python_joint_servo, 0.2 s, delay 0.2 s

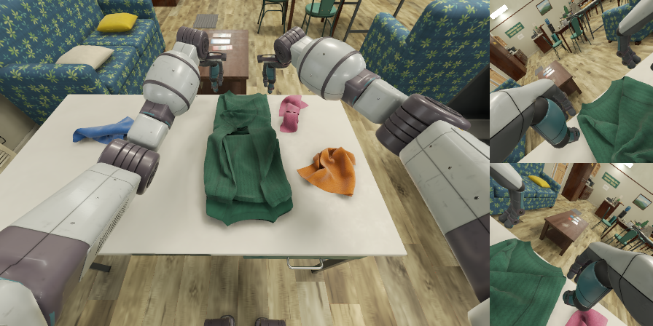R joints 93 23 -68 61 49 -59 31, 986 -110 898, -1 1 -100, 99 14 0, 29, tips 21 34 153, 30 82 155, 6 82 154. L joints 77 11 -26 62 24 -72 9, 985 125 905, -1 -1 -100, -99 16 0, 28, tips 21 -34 153, 30 -82 155, 6 -82 155. Torso joints 472. Base. Head 0 55. Camera 194 0 1421, 57 0 -82, 0 -100 0
right.servo_j([1.616, 0.403, -1.189, 1.067, 0.861, -1.022, 0.533])
right.gripper.move(0.029)
right.move_thumb(0.021, 0.034, 0.153)
right.move_index(0.030, 0.082, 0.155)
right.move_middle(0.006, 0.082, 0.154)
left.servo_j([1.349, 0.188, -0.461, 1.080, 0.415, -1.254, 0.157])
left.gripper.move(0.028)
left.move_thumb(0.021, -0.034, 0.153)
left.move_index(0.030, -0.082, 0.155)
left.move_middle(0.006, -0.082, 0.155)
torso.move(0.472)
base.move(0.000, 0.000, 0.000)
head.move(-0.001, 0.961)

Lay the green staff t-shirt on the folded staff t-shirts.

right.servo_j([1.621, 0.374, -1.191, 1.014, 0.849, -1.011, 0.527])
right.move_thumb(0.021, 0.033, 0.153)
left.servo_j([1.360, 0.175, -0.466, 1.040, 0.395, -1.225, 0.167])
left.move_thumb(0.021, -0.033, 0.154)
head.move(-0.001, 0.959)
